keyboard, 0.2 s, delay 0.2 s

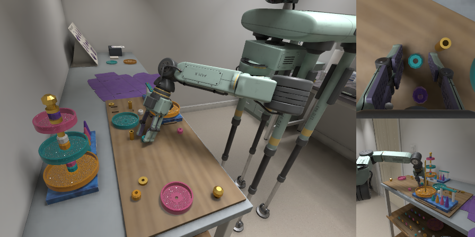R -92 405 527, -33 86 -38, -76 0 65, 40. Base. Camera 450, 4 53 85, 100 -7 0

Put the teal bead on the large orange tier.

-
